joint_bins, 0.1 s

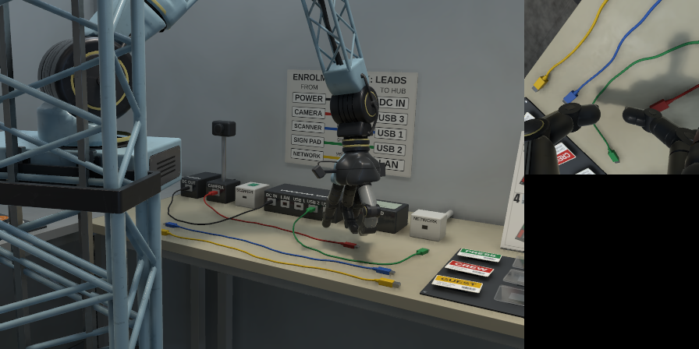R joints 45 40 -2 117 -21 27 -53, 410 -440 59, -16 -9 -98, 88 43 -19, 28, tips 0 -27 158, 30 125 157, 0 24 160, -30 123 159. Torso joints 547. Camera -802 -481 419, 96 21 -19, 21 -98 2

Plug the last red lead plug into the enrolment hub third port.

127 128 128 128 138 127 140 46 128 128 128 128 128 128 128 128 128 128 128 128 128
